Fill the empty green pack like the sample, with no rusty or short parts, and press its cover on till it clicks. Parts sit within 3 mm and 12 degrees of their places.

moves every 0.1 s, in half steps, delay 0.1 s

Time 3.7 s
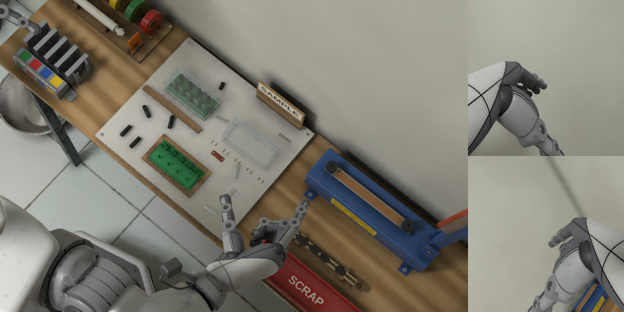C571 R513783334516528595598487487073t509490633i517612634m507547580r489543571e521833246 L421778421596528493483533407103t509510633i525388635m507387635r489387631e324820457

R496452500e500454500 L496452500e500456500
R496452500e500454500 L496452500e500456500
R496454500e500456500 L496454498e498458500
R496452498e500454500 L496452498e500456500
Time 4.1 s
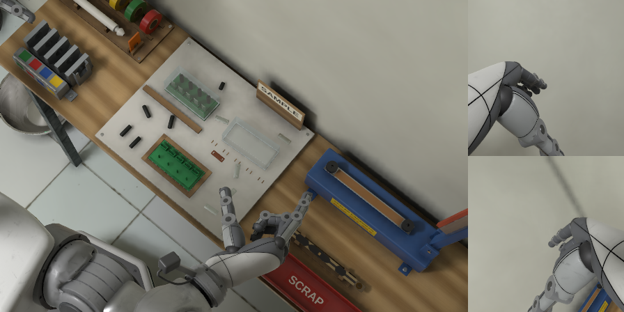C571 R513773334516528595598487487073t509490633i517612634m507547580r489543571e521823246 L421768421596528493483533407103t509510633i525388635m507387635r489387631e324810457

R496452498e500454500 L498454500e500456500
R496452498e500454500 L498454500e500458500
R498452500e500456500 L496454498e498456500
R498454500e500456500 L494454497e498458500
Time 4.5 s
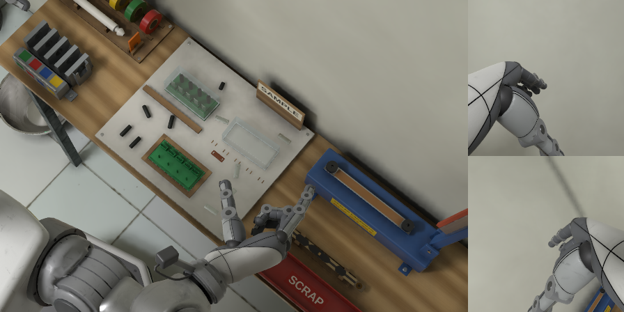C571 R513763334516528595598487487073t509490633i517612634m507547580r489543571e521813246 L421758421596528493483533407103t509510633i525388635m507387635r489387631e324800457

R496456498e500458500 L496456498e500460500
R494458497e500460500 L496458500e500462500
R496456500e500458500 L496456500e500460500
R496454500e500456500 L496456498e500458500
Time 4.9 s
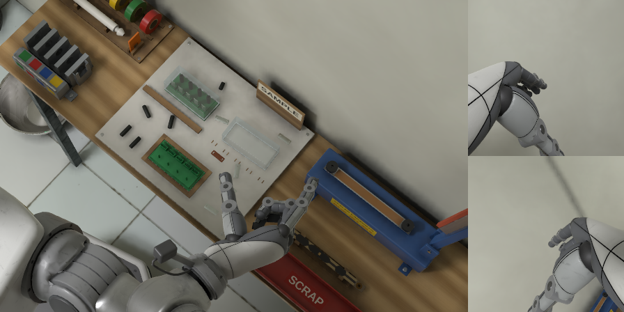C571 R513754334516528595598487487073t509490633i517612634m507547580r489543571e521804246 L421748421596528493483533407103t509510633i525388635m507387635r489387631e324791457

R496458498e498460498 L496458498e498460500
R496462498e498464498 L496462498e498466500
R496470500e498472498 L496470498e498472500
R496476500e500478500 L496476500e500478500
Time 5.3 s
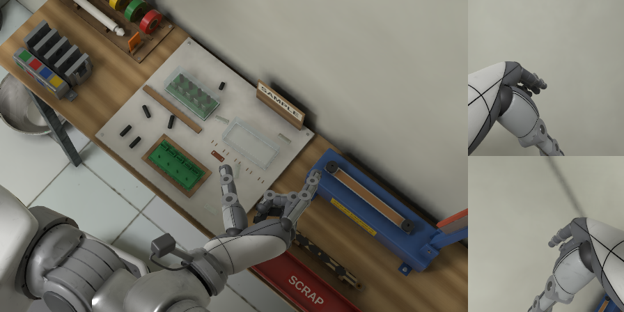C571 R513746334516528595598487487073t509490633i517612634m507547580r489543571e520797245 L421741421596528493483533407103t509510633i525388635m507387635r489387631e324783457

R496484500e500486500 L496484500e496488498
R496490498 Le502498500
L496496498
hold
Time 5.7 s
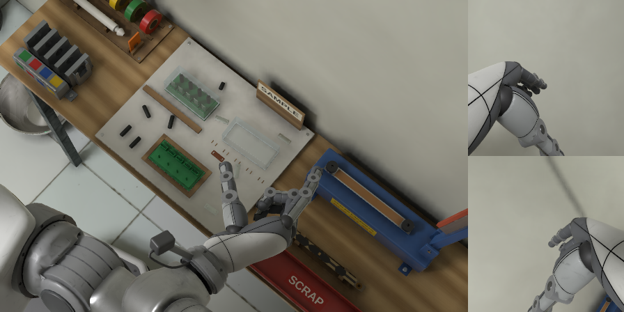C571 R513745334516528595598487487073t509490633i517612634m507547580r489543571e520795245 L421739421596528493483533407103t509510633i525388635m507387635r489387631e324782457

hold
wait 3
R496500500t500503501i499497501
Rt501506501i499490502
Rt501509500i499487501
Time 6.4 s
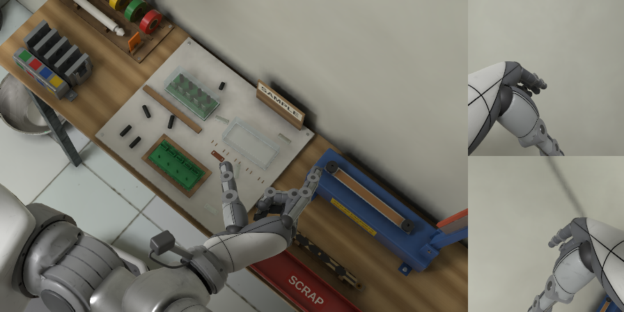C571 R513745334516528595598487487069t509493634i516609635m507547580r489543571e520795245 L421739421596528493483533407103t509510633i525388635m507387635r489387631e324781457

Rt502510500i500487500
Rt501510500i500489498
Rt502510498i501490494
Rt502510494i500490491
